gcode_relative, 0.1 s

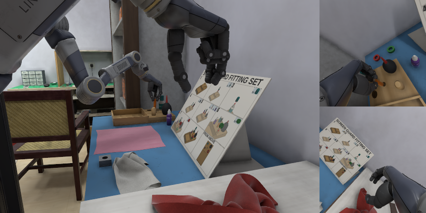R 418 -400 274, 20 4 -98, 96 17 20, 40, tips 15 19 124, 24 74 125, 6 74 125, -10 40 66, -21 39 59. L 528 311 104, 0 0 -100, -99 -17 0, 5, tips 15 -37 124, 24 -57 125, 6 -57 125, -10 -43 56, -22 -42 51. Base. Camera 250 -722 310, 28 93 -23, 96 -28 0

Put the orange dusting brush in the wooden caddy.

T1 G91 G1 X0.0 Y0.0 Z0.0 A0.0 B0.0 C0.0 S40.0
T2 G91 G1 X0.0 Y0.0 Z0.0 A0.0 B0.0 C0.0 S0.0
